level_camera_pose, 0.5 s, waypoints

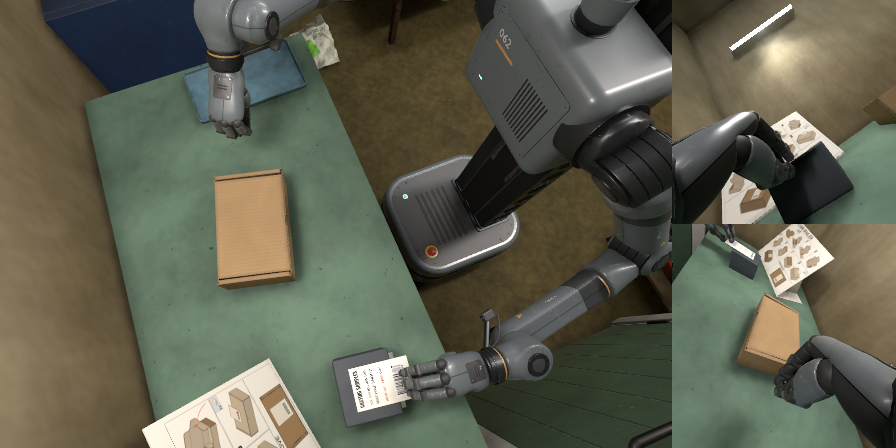R -199 709 433, 2 100 8, -21 9 -97, 0, tips 17 42 123, 24 54 125, 6 51 124, -13 51 121. L 129 777 -60, -83 52 -20, 50 86 12, 1, tips 17 -37 124, 24 -53 125, 6 -55 125, -13 -51 122. Base. Camera 1657, -1 96 29, 100 1 0
R450677358502600508479509403000t500500500i500500500m500500500r500500500 L532694235417552480550586512001t500500500i500500500m500500500r500500500 B500500500

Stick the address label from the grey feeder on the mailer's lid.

R449677356t501503499i500498499m500499500r500501500 L533686235416551481550586513001t502487496i499508497m500505498r500504499
